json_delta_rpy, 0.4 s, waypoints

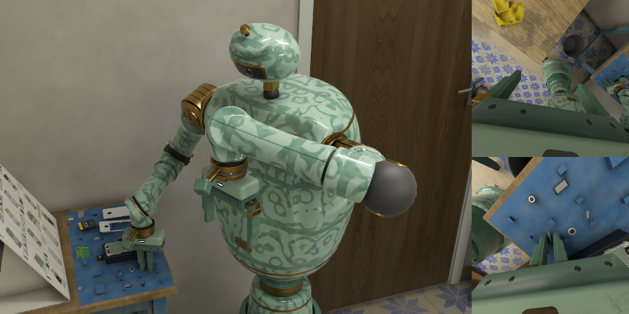R 249 -303 12, 0 0 -100, 62 -78 0, 13. L 367 184 436, 0 0 -100, 0 -100 0, 110. Base. Camera 1017 880 1074, -62 -64 -45, -72 69 -1

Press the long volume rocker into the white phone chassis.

{"right": {"position": {"x": 0.2, "y": 0.0, "z": -1.3}, "rotation": {"roll": 0.0, "pitch": 0.0, "yaw": -0.1}, "grip": 0.00}, "left": {"position": {"x": 0.3, "y": -0.2, "z": -0.2}}, "base": {"forward": 0.1, "left": 0.0, "turn_left": 0.0}}
